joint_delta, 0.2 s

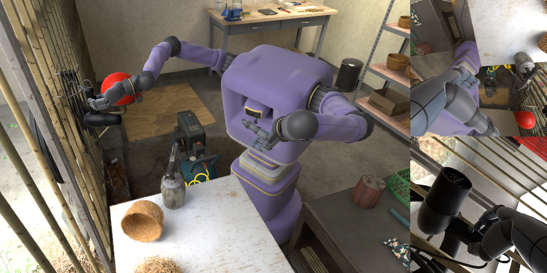R joints 131 33 -123 77 28 -51 11, 782 -343 394, 58 -80 -15, 81 59 0, 22, tips 17 20 105, 26 58 106, 7 58 106. L joints 122 40 -87 57 146 -107 140, 574 216 427, -3 -98 -17, 44 -17 88, 83, tips 17 11 104, 26 -91 107, 7 -91 107. Torso joints 223. Camera 1132 566 923, -56 -54 -62, -70 72 0

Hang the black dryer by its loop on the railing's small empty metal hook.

R471464505435493510501485t502528490i500480492m500489496 L500501500501500501500500t500500501i500500500m500500500
